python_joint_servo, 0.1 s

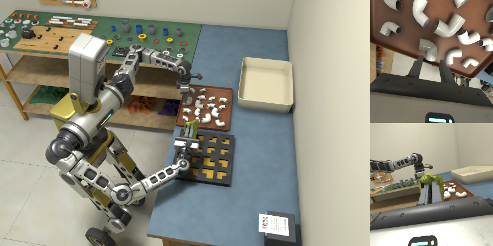R joints 54 0 -70 66 -24 47 -101, 406 230 159, -25 95 21, 97 26 0, 6. L joints 102 113 -104 118 -95 90 32, 243 498 60, 0 0 -100, 45 -90 0, 40. Torso joints 362. Base. Camera 855 -704 1292, -31 61 -73, 90 44 -2
right.servo_j([0.947, 0.006, -1.227, 1.146, -0.414, 0.823, -1.760])
right.gripper.move(0.006)
left.servo_j([1.784, 1.974, -1.807, 2.054, -1.664, 1.577, 0.551])
left.gripper.move(0.040)
torso.move(0.362)
base.move(0.000, 0.000, 0.000)

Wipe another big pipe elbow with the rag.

right.gripper.move(0.004)
left.servo_j([1.781, 1.974, -1.812, 2.054, -1.667, 1.568, 0.553])
